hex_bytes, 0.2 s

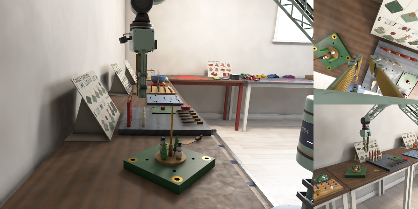R -59 163 941, 1 100 0, -25 1 97, 29. Camera 381, 1 22 97, 100 -3 0

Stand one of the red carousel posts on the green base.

8D0A2F7BA81F802922D67
